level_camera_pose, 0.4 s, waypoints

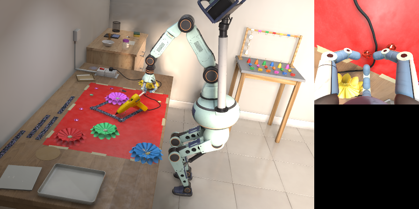R 46 955 2056, -1 100 0, -100 -1 7, 33, tips 0 -24 132, 21 12 132, -21 12 133. Base. Camera 1722, 6 45 89, 99 -13 0
R512739764499600500400499507033t500500500i500500500m500500500 B500500500

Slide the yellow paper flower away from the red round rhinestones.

R512739764499600500402499482033i500499500
